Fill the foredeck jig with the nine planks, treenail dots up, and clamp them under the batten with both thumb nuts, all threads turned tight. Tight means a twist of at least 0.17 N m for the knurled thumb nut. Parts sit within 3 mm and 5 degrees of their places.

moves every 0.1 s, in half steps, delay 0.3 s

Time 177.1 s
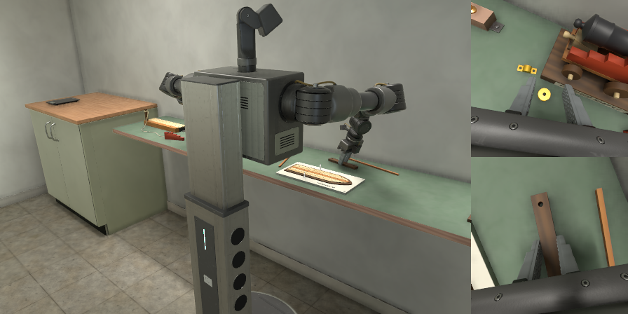C519 R617656661478593531582500558023e633570582 L455652803537573557584500446042e421570707

R449460465500552500500
R436490455499564502500
R436496455500566500500
R436502455499566502500
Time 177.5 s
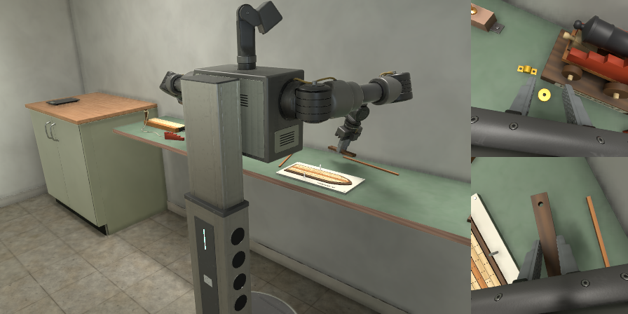C519 R611644658485593534591500541023e637562577 L455652803537573557584500446042e422570707

R434500454500566500500
R432500453500568500500e468490553
R432500453500568500500e449468575
R433500452497568501500e425438594
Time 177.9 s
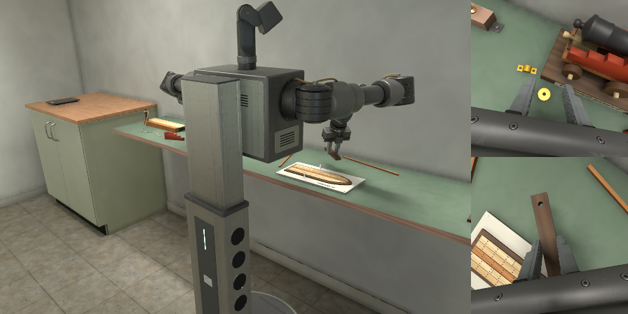C519 R597644648503592538600500492023e636564578 L455652803537573557584500446042e422570707

R433500452497568501500e404416603
R439504453498564499500e389418601
R446512457498558499500e390438588
R465530469498540499500e421482559
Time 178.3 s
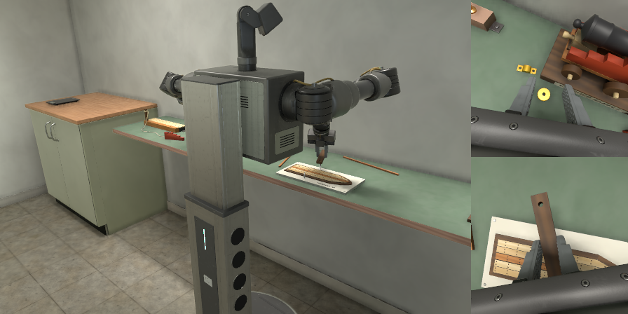C519 R584644639519593533586500450023e623554594 L455652803537573557584500446042e421570707

R482540483499522502500e457516533
R497532494
hold
hold
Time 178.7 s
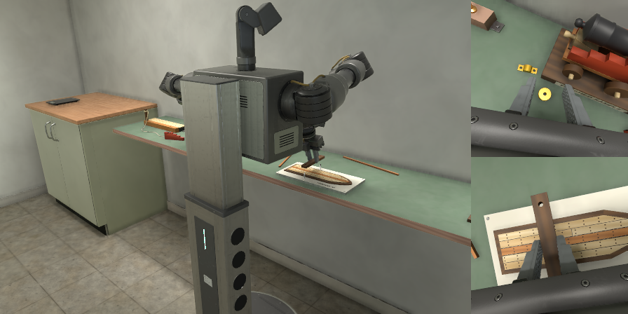C519 R577650633526593527572500431023e607548607 L455652803537573557584500446042e422570707

hold
hold
R497504501501500498500 L497516501500498500500
R497508501 L496532503
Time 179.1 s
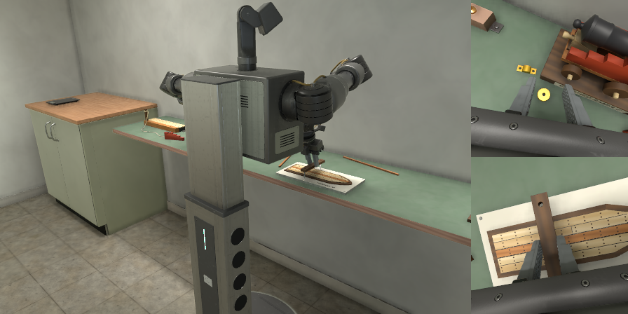C519 R578650633526593527572500431023e607550607 L455652803537573557584500446042e422570707

R498512499501500498500 L496538503
R500512500 L497532501
R500518500 L498526499
R500520500 L500520500
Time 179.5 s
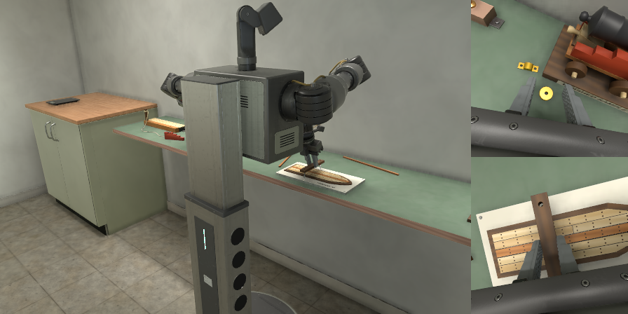C519 R577652633527592527572500431023e606551608 L454658803536573558585500447042e424573708

R501522498 L500512500
R501518498 L500504500
R500510500
hold
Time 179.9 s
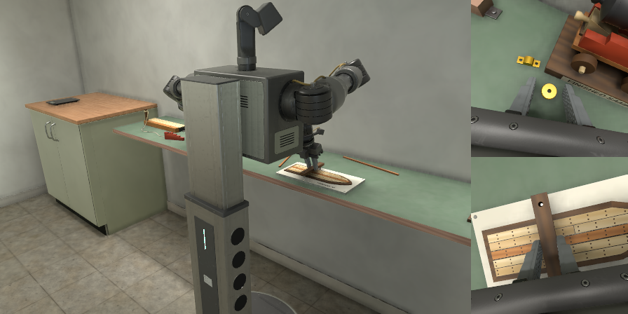C519 R577656633527592527572500431023e606554608 L454661803536573558585500447042e426576709

R498500499
hold
hold
R500500500500500500519 L500500500499500502477
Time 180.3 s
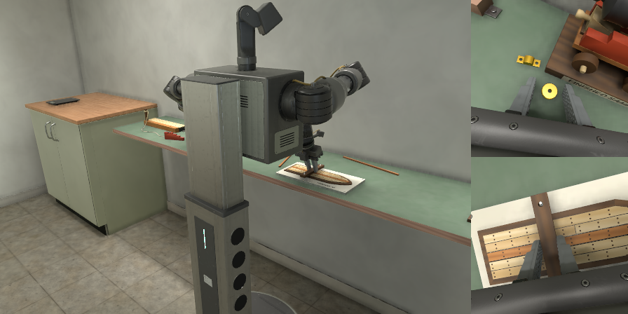C519 R577657633527592528572500431023e606556608 L454661803536573558585500447042e426576709

hold
L500498500500500500500
hold
hold
L501500498
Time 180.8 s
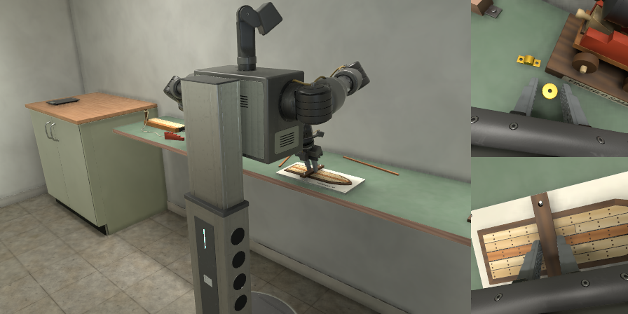C519 R577657633527592528572500431042e606556608 L454661803536574557585500447023e426575709

R501486498 L501486498500500500495
R501464498 L500462500
R514440496 L505432496500502500500
R535426490 L510408485500504500500
R567430482 L533414461500512500500
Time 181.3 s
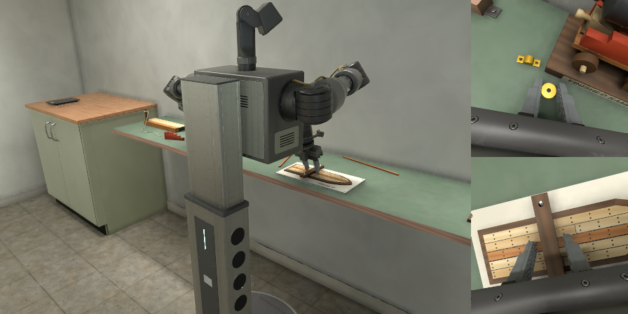C519 R577655633527592528572500431042e606553608 L454660803536574557585500447023e425574708

R596446475 L561444431500522500500
R615464470e594464401 L584476407500530500500
R619468470 L592494395500532500500
R607472472 L593498394498534499500
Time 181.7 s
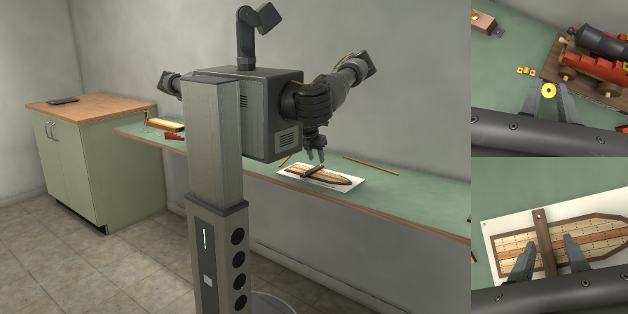C519 R586642631527592528572500431042e617542598 L458645799539573556582500443023e415566703

R583476477 L591502393498534499500
R554486484 L590502394498534499500
R524492493 L591502393500534500500
R507498499 L590502394500534500500
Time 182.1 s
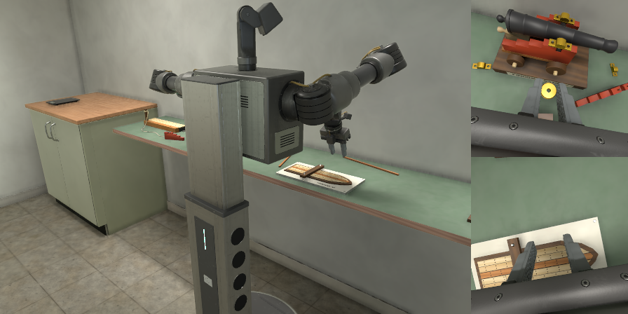C519 R607636626527592528572500431042e632538578 L476643779549574546568500427023e409565699

L589502394498534499500
L585502392498534499500
L584500389498534499500
L581498387500532500500
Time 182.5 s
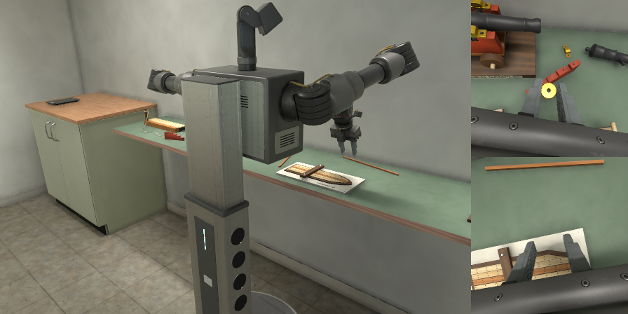C519 R612635625527592528572500431042e635538575 L496643756559574533548501412023e409565699

L579500386500532500500
L577500385500534500500e536500527
L575500384498534499500e543498530
L574498383498532499500
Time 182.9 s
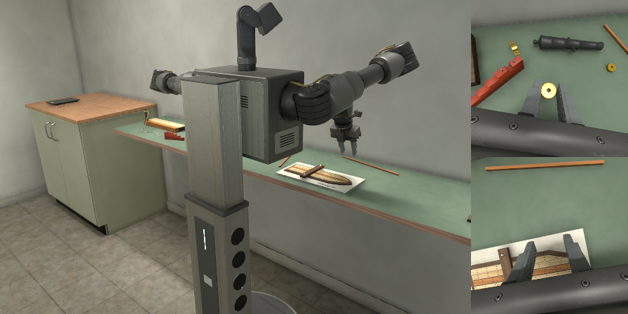C519 R612635625527592528572500431042e634538575 L512643734565574519527501404023e413566702

L570500381500532500500
R500498500 L568500380500532500500
L565500378498532499500
L563500377498532499500
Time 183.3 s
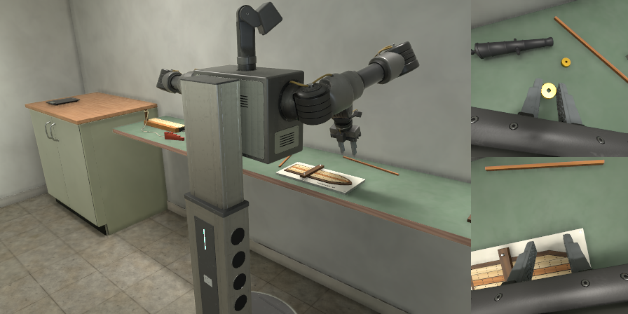C519 R612635625527592528572500431042e634538575 L526643711568574504505500400023e422566708

L561498378500532500500e589506533
L560498375500532500500
L556498373500532500500
L554500374500530500500
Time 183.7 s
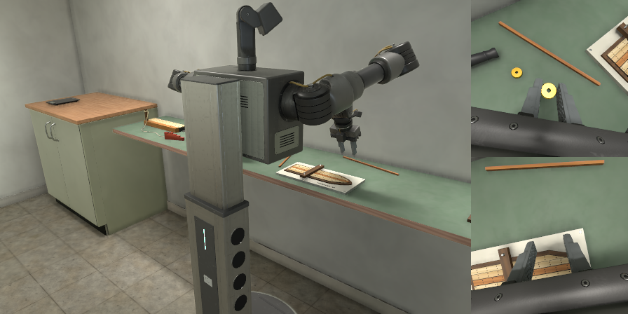C519 R612635625527592528572500431042e634537575 L539643688567574489484500401023e437568714

L554500374500530500500e626516515
L553500376498530499500e632516505
L553500376498532499500e641512493
L552500373500532500500
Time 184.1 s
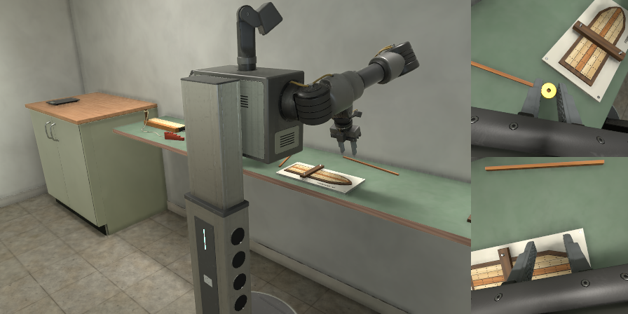C519 R612635625527592527572500431042e634537575 L550643663563574476464500407023e460571719

L552498373500532500500
L550502381500528500500
L547506391500526500500e626512458
L535518416500520500500e595516461
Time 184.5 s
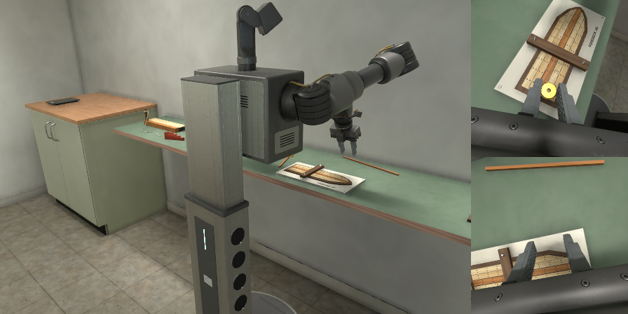C519 R612635625527592527572500431042e634537575 L561643638557573462445500417023e488574716

L521534450500514500500
L506536481
L500522496
hold
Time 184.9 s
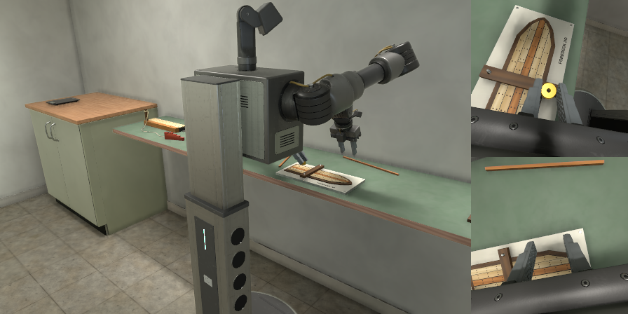C519 R612635624527592528572500431042e634538575 L568646622551574455434500425023e508577709

hold
hold
L496504498
L494508499
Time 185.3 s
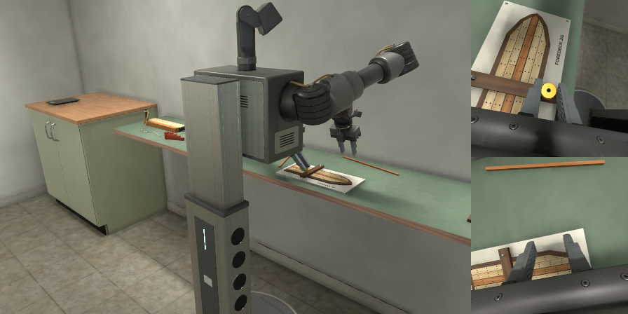C519 R612635625527592528572500431042e634537575 L568650621550573454433500426023e508581708

L494512499
L498512499
L500512500
L500510500
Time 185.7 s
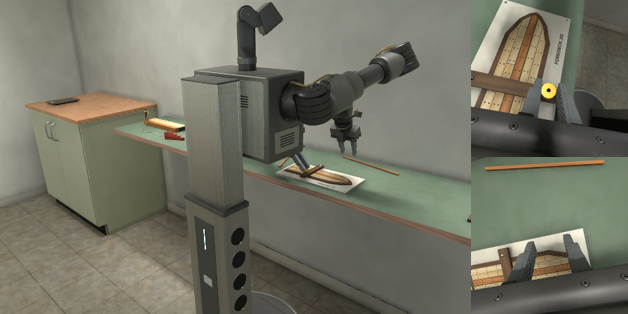C519 R612635625527592528572500431042e634538575 L567651621550573454433500426023e507582708

L500506500
hold
hold
hold
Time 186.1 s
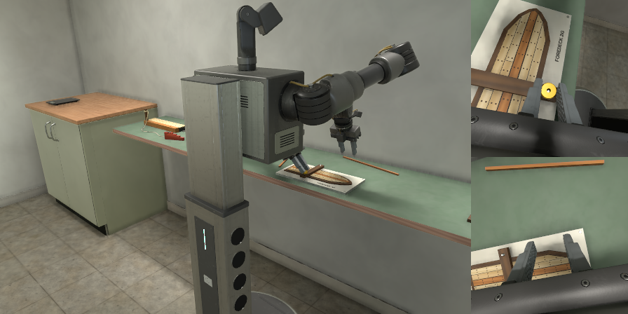C519 R612635625527592528572500431042e634537575 L567653620550573454433500426023e506584708

L500502500500516500500
L498502499500534500500
L499502497501556498500
L496502498501572498500
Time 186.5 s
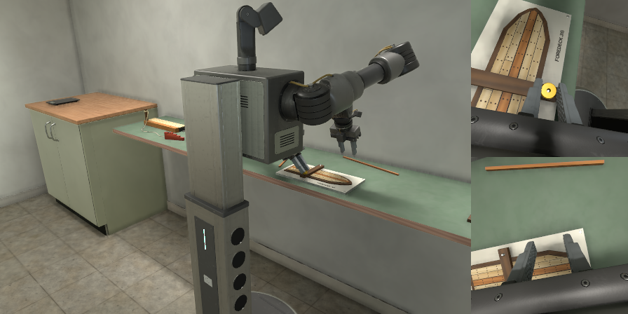C519 R612635625527592528572500431042e634538575 L567653620549573453431500428023e506583708

L496502498501582498500e554454482
L496502498501578498519
L498502499501550498500
L500502500501522498500
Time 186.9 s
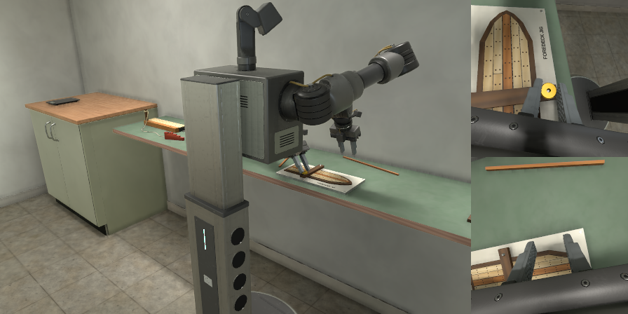C519 R612635625527592528572500431042e634538575 L567653620519573434404500472023e511577707

hold
L499496502
L500488500
L504480500502500501500
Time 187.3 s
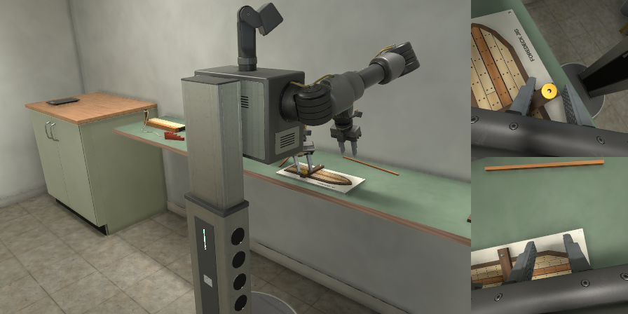C519 R612635625527592528572500431042e634538575 L566653620509573432401500487042e517574704

L531486501501506507500
L554498502499512513500
L549506502
L523510499
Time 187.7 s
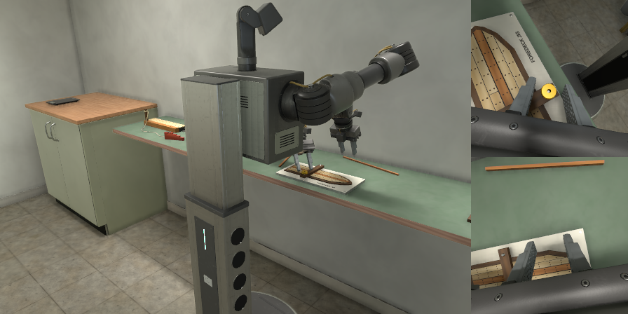C519 R612635625527592528572500431042e634538575 L570651620506573432401498489042e519571703

L503508499
L497506501500500500500
hold
hold
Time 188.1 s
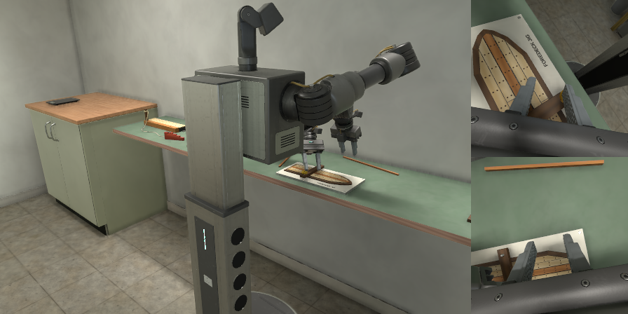C519 R612635624527592528572500431042e634538575 L575651620501573432400494493042e526571699

hold
L493504492
L489504483
L480504482
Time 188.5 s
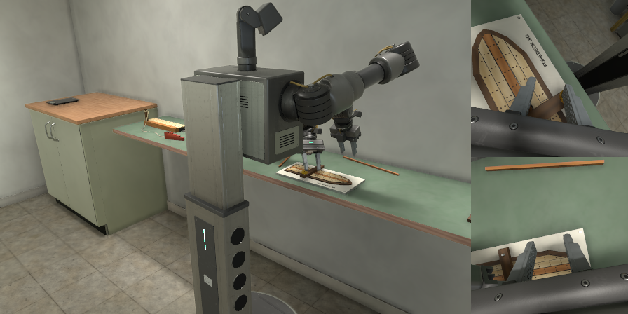C519 R612635625527592528572500431042e634538575 L575652620500573431400494493042e526571699

L474504490
L473504503
L476504514
L489504524
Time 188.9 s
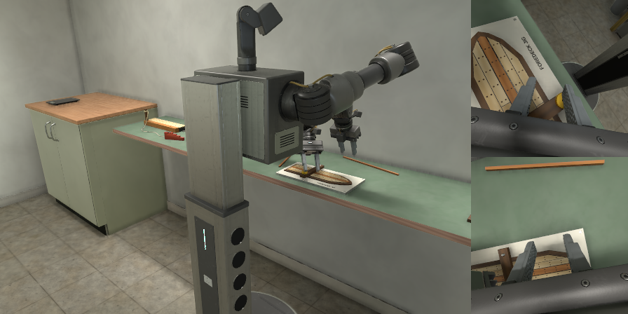C519 R612635624527592528572500431042e634538575 L572651618501573432400494493042e525571699

L502504526
L515504522
L522504510
L524504497
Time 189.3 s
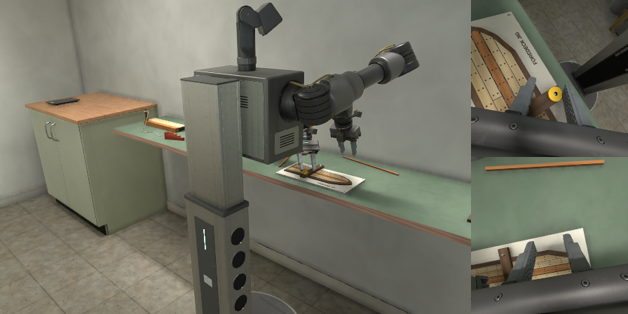C519 R612635625527592528572500431042e634538575 L570651621500573431400494493042e523571701

L519504486
L510504478
L497504473
L484504480
